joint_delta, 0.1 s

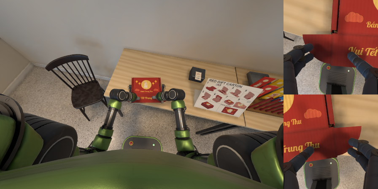R joints -8 -10 115 34 -82 91, 464 -121 907, 34 -7 -94, 2 -100 8, 72, tips 0 -45 145, 12 45 146, -12 44 147. L joints -12 -13 116 31 -77 96, 449 112 900, 34 9 -94, 5 -100 -8, 72, tips 0 45 145, 12 -45 147, -12 -44 147. Torso joints 709. Base. Camera 94 4 1694, 44 3 -90, 7 -100 0

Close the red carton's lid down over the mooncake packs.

R509507481508499477499t500500501i500500500m500500500 L500500503499497502501t500500500i500500500m500500500 B500500500
